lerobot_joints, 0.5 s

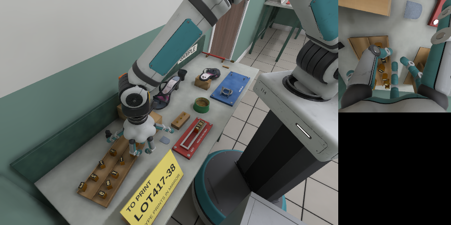R joints 2 42 98 -1 41 -89, 611 -17 861, -2 -1 -100, 3 100 -1, 28, tips 0 -22 147, 113 -36 129, 13 18 147, -12 17 146, -113 -37 129. Torso joints 694. Base. Camera 619 338 1379, -19 -68 -71, -97 23 4
{"j1.pos": 1.5, "j2.pos": 41.9, "j3.pos": 97.9, "j4.pos": -1.0, "j5.pos": 41.4, "j6.pos": -88.8, "grip.pos": 17, "thumb_x.pos": 0.0, "thumb_y.pos": -21.6, "thumb_z.pos": 147.0, "index_x.pos": 112.6, "index_y.pos": -36.3, "index_z.pos": 129.4, "middle_x.pos": 13.4, "middle_y.pos": 18.0, "middle_z.pos": 147.2, "ring_x.pos": -12.5, "ring_y.pos": 17.3, "ring_z.pos": 146.4, "little_x.pos": -113.0, "little_y.pos": -36.8, "little_z.pos": 129.0, "t1.pos": 693.7, "forward.pos": 0.0, "left.pos": 0.0, "turn_left.pos": 0.0}

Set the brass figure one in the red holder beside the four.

{"j1.pos": 0.1, "j2.pos": 51.2, "j3.pos": 80.1, "j4.pos": 0.3, "j5.pos": 49.0, "j6.pos": -77.1, "grip.pos": 18, "thumb_x.pos": 0.0, "thumb_y.pos": -21.5, "thumb_z.pos": 147.0, "index_x.pos": 112.5, "index_y.pos": -36.2, "index_z.pos": 129.5, "middle_x.pos": 13.4, "middle_y.pos": 17.8, "middle_z.pos": 147.2, "ring_x.pos": -12.5, "ring_y.pos": 17.5, "ring_z.pos": 146.4, "little_x.pos": -112.7, "little_y.pos": -36.7, "little_z.pos": 129.3, "t1.pos": 693.7, "forward.pos": 0.1, "left.pos": -0.2, "turn_left.pos": 0.0}
